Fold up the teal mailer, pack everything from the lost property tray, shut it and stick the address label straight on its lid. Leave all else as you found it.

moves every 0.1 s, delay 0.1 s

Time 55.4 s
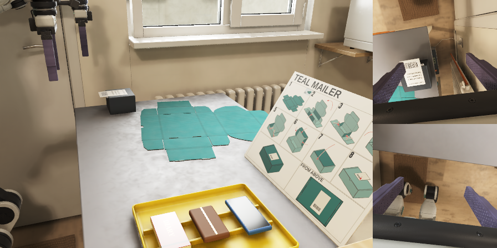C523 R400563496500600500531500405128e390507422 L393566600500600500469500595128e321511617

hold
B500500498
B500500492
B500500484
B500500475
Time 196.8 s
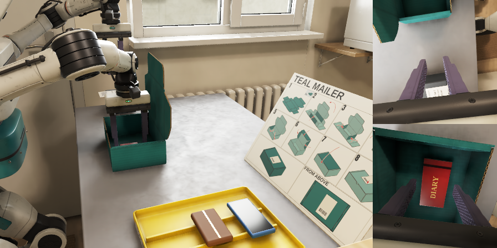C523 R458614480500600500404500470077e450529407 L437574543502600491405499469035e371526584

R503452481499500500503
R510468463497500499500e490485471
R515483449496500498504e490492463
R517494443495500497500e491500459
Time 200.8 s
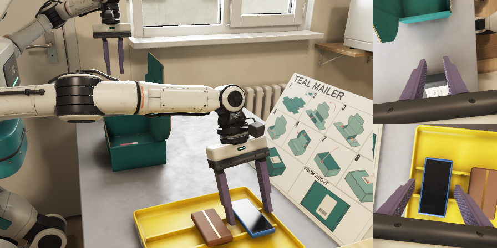C523 R538619398521594471407510465082e453547393 L436574543502600491405500469035e371527584

hold
R500500500500500500496
hold
R500500500500500500496
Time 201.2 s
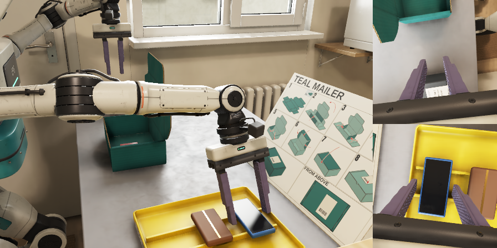C523 R538619398521594471407510465074e453548393 L436574543502600491405500469035e371527584

hold
R500500500500500500496
hold
R500500500500500500496
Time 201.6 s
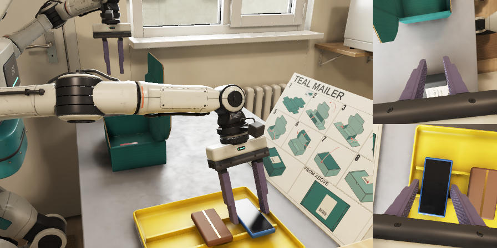C523 R538619398521594471407510465066e453548393 L436574543502600491405500469035e371527584

hold
R500500500500500500496
hold
R500500500500500500496
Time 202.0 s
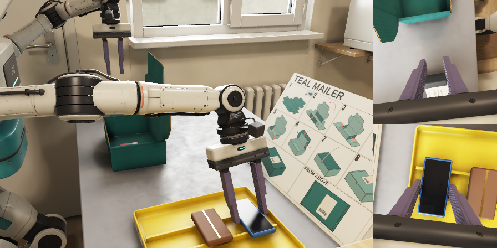C523 R538619398521594471407510466059e453548393 L436574543502600491405500469035e371527584

hold
R500500500500500500496
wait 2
R500474500
R498449500
R490440503500500500505
R480449504
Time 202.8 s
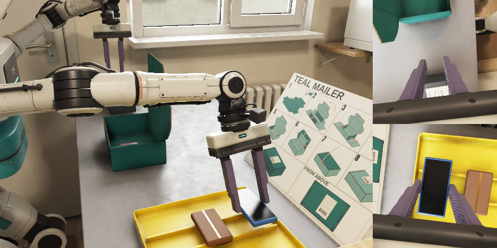C523 R538608398521594472407510465058e452543393 L437574543502600492405499469035e371527584

R467467505500501500500e483471470
R456485507
R448495509
R443498510500501501500
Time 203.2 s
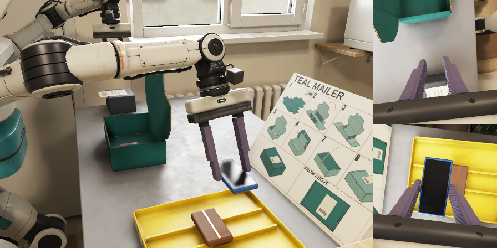C523 R524593401522593471407511466058e445531381 L436574543502600491405499469035e371527584

R441500510
R440500510501502502500
R441500514e486495483
R443500520e490492492
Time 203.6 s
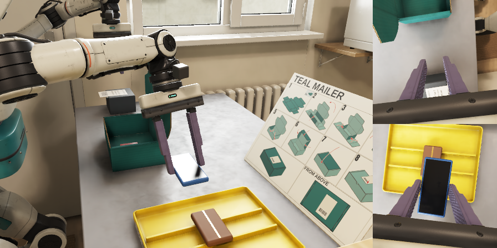C523 R499592405522593471406512467058e436528366 L436574543502600491405499469035e371527584

R450501530e499490506
R460501541500501501500e508487522
R470500550e514484536
R478501556500501501500e516485546
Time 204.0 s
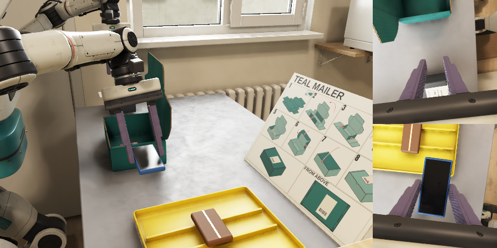C523 R477592418521593471406511468058e435524368 L436574543502600492405500469035e371526584

R482501559e515487552
R483501560501501501500e512489553
R483500559e509492554
R483500558e506495554
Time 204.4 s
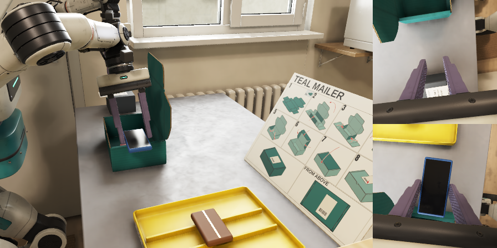C523 R469592443520593470405510469058e441517390 L437574543502600492405499469035e371527584

R483501558501501500500e502498555
R483502558e498500555
R486514550
R489532538
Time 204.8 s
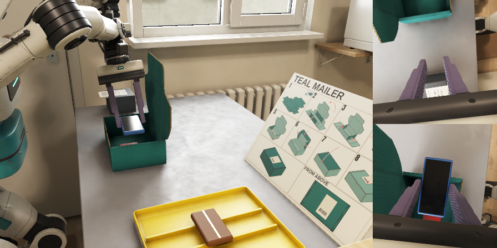C523 R461592468519593470405510471058e443516415 L436574543502600492405500469035e371527584

R494544523
R498547509
R500541501
R500530500
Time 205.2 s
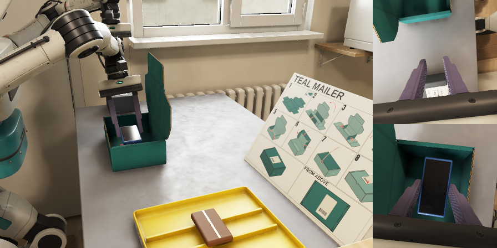C523 R458609480519593470405510471058e445525428 L436574544502600492405500469035e371527584

R500517500
hold
hold
hold
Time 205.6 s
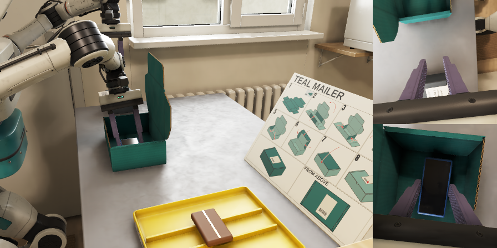C523 R458618480519594471405510470058e446529429 L436574543502600492405500469035e371527584

hold
R500501500
R500503500
R500505500
R500506500
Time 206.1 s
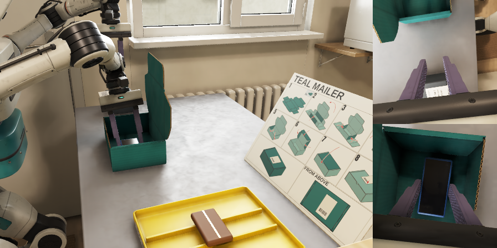C523 R458618479519594471405510470058e446529429 L436574543502600491405500469035e371527584

R500500500
R500499500
hold
hold
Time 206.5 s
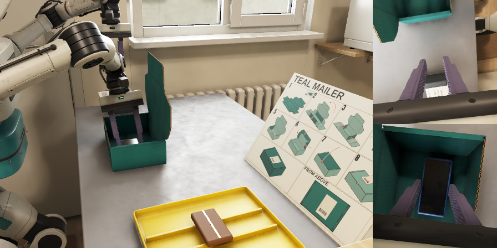C523 R458618479519594471405510470058e446529429 L437574543502600491405500469035e371527584

hold
hold
R500500500500500500520
hold
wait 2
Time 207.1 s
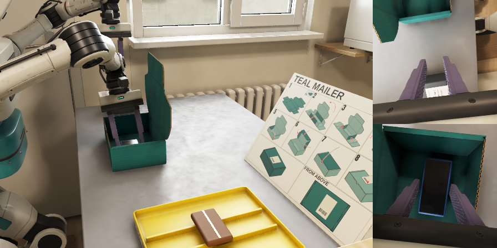C523 R458618479519594471405510470075e446529429 L436574543502600491405500469035e371527584

hold
R500498500
R500491500
R499468500
R499448497
